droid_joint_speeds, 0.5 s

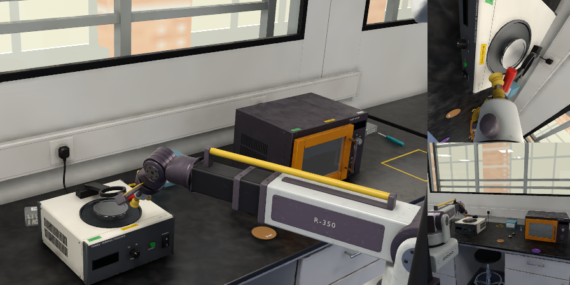R joints -20 89 47 96 -14 -54 87, 752 211 199, 60 1 -80, 71 46 54, 40. Torso joints 663. Camera -461 1001 954, 70 -61 -37, -64 -77 6

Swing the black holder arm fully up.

[0.08, 0.32, 0.103, 0.100, 0.21, -0.71, -0.21, 0.00, 0.000]
